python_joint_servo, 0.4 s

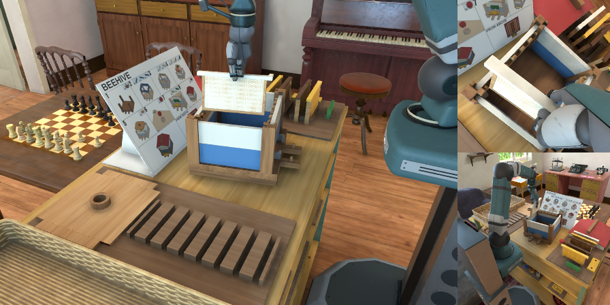R joints -19 20 92 69 102, 535 194 295, -8 59 -80, 10 -79 -60, 0, tips 21 77 98, 23 118 118, 5 40 64. Torso joints 634. Base. Camera 192 964 611, 35 -77 -53, -91 -42 0
arm.servo_j([-0.328, 0.341, 1.603, 1.207, 1.772])
arm.gripper.move(0.000)
arm.move_thumb(0.021, 0.077, 0.098)
arm.move_index(0.023, 0.118, 0.118)
arm.move_middle(0.005, 0.040, 0.064)
torso.move(0.634)
base.move(0.000, 0.000, 0.000)

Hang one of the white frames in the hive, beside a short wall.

arm.servo_j([-0.329, 0.345, 1.611, 1.195, 1.770])
arm.move_thumb(0.021, 0.081, 0.094)
arm.move_index(0.023, 0.114, 0.120)
